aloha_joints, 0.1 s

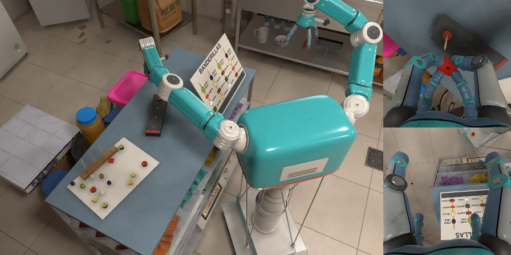R joints 117 56 -69 78 -62 115 146, 439 -204 399, 0 0 -100, 0 100 0, 126, tips 0 -73 123, 72 0 123, 0 72 123, -72 0 123. L joints 98 61 -98 37 -66 93 -127, 579 506 196, 1 -1 -100, -52 -85 0, 19, tips 0 17 122, 16 0 123, 0 -16 122, -17 0 122. Torso joints 445. Base. Camera -676 528 1313, 62 -10 -78, -22 -97 -5
[1.704, 1.058, -1.716, 0.640, -1.155, 1.615, -2.221, 0.15, 0.000, 0.017, 0.122, 0.016, 0.000, 0.123, 0.000, -0.016, 0.122, -0.017, 0.000, 0.122, 2.041, 0.975, -1.205, 1.367, -1.076, 2.011, 2.554, 1.00, 0.000, -0.073, 0.123, 0.072, 0.000, 0.123, 0.000, 0.072, 0.123, -0.072, 0.000, 0.123, 0.445, 0.000, 0.000, 0.000]

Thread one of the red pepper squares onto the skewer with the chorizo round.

[1.703, 1.024, -1.715, 0.585, -1.157, 1.625, -2.238, 0.03, 0.000, 0.006, 0.117, -0.001, 0.000, 0.114, 0.000, 0.000, 0.114, -0.002, 0.000, 0.114, 2.041, 0.974, -1.205, 1.367, -1.075, 2.011, 2.555, 1.00, 0.000, -0.073, 0.123, 0.072, 0.000, 0.123, 0.000, 0.072, 0.123, -0.072, 0.000, 0.123, 0.445, 0.000, 0.000, 0.000]
